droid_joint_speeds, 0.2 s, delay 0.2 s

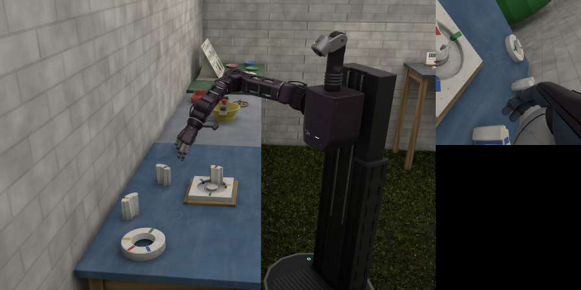R joints 105 56 -116 99 78 -36 -6, 578 -217 124, 29 -22 -93, 63 77 2, 44, tips 13 11 104, 20 68 106, 5 68 105, -8 34 55, -18 33 50. Torso joints 624. Base. Camera 1091 1232 807, -38 -84 -39, -91 41 0

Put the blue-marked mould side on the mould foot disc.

[-0.09, -0.37, -0.10, -0.61, -0.07, -0.05, 0.45, 0.45, 0.000, 0.000, 0.000, 0.000, 0.000, 0.000, 0.000, 0.000, 0.000, 0.000, 0.000, 0.000, 0.000, 0.000, 0.000, -0.011, 0.000, 0.000, 0.00]
